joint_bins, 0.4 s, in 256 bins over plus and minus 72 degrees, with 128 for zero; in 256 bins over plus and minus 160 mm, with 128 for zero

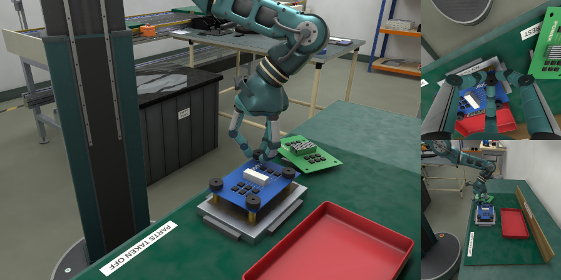R joints -36 39 34 -15 -110 -23, 433 223 84, 0 0 -100, 53 85 0, 20, tips 0 -17 151, 16 9 152, -16 9 152. Torso joints 835. Base. Camera 944 -140 428, -80 40 -46, 45 90 0

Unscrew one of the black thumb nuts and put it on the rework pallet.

120 109 163 94 146 57 8 128 128 128 128 128 128 128 128 128 128 128 128 128
